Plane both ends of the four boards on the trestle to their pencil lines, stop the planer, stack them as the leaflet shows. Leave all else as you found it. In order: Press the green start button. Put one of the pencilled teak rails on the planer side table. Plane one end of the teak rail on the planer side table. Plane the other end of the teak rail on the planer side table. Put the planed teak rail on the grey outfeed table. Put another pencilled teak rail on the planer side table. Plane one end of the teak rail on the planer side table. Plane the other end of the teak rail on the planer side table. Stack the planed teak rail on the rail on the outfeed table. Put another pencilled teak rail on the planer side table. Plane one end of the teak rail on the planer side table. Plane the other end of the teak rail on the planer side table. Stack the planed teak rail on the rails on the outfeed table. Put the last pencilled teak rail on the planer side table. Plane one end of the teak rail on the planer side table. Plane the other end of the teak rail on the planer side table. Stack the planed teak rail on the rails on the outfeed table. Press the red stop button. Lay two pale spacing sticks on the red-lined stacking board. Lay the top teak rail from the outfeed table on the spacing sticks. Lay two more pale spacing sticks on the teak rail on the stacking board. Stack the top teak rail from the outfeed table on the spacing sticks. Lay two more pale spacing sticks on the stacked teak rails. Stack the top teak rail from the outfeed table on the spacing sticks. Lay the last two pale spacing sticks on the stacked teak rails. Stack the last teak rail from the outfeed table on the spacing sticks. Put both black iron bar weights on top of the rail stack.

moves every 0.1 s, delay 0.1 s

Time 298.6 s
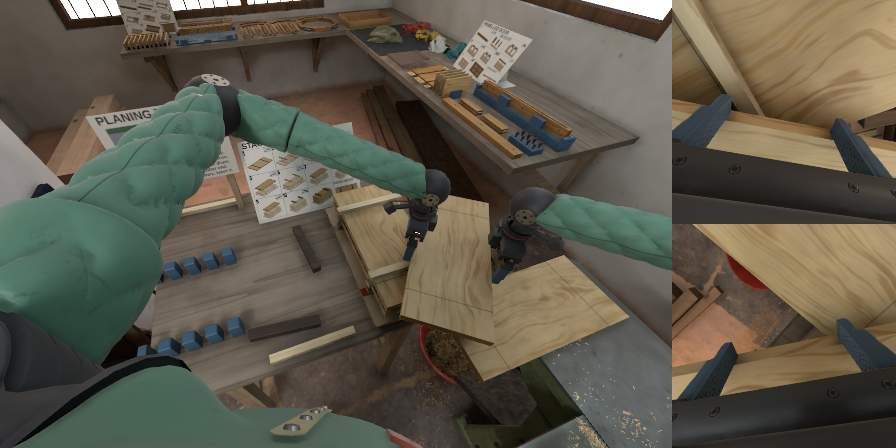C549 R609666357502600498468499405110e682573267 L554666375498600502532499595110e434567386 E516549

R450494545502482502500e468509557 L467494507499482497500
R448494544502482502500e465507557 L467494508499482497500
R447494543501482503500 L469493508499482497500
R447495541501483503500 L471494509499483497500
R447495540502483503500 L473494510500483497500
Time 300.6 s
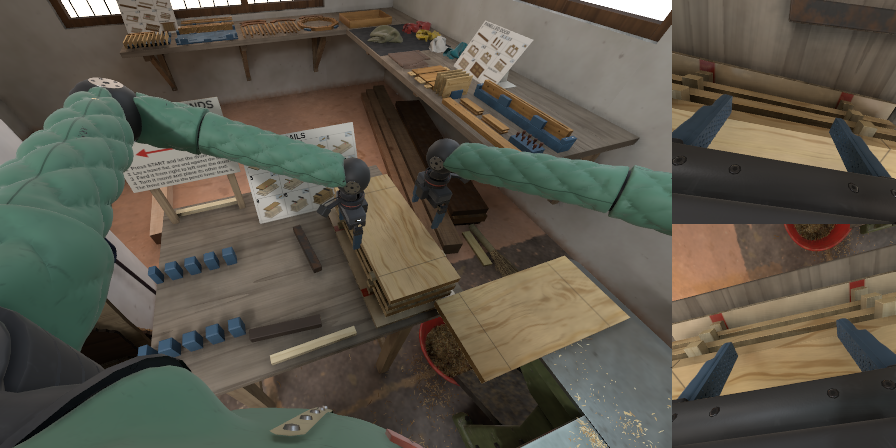C549 R570663402500600500531500405104e653575311 L508663385500600502468498595098e390564376 E516549

R458494456499501500480 L443501517510499502460e461495480
R455503454 L439510518511499503460
R455504454498501500500 L439510519511499503464
R456504453e485511511 L439510518511499503500e460502474
R458503454e485510512 L441508517511499503500e465500472
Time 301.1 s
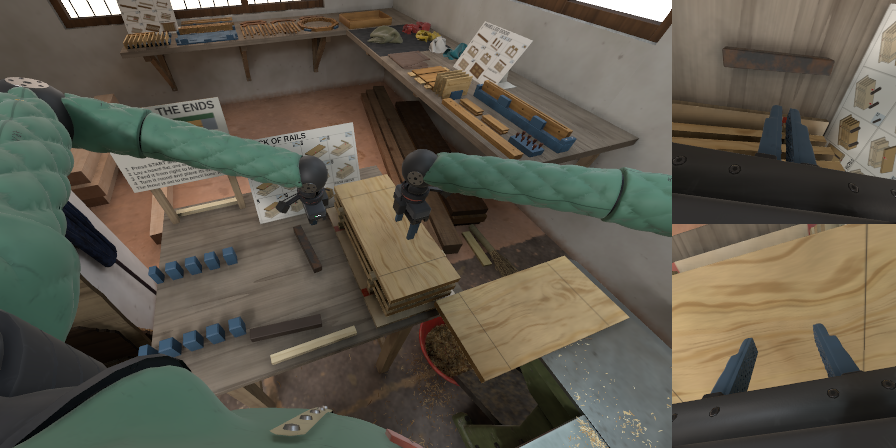C549 R548659380500600499530499405062e652576314 L479663395496598520467480592000e366561363 E516549

R457503452499500501500e482512513 L440508516511498503500e466501472
R458504453 L441507515511498504500e467502471
R457505453 L438507516512498505500e469503470
R458505454 L439507514512497505500e472502471
R458506454 L439506513511497505500e475504471
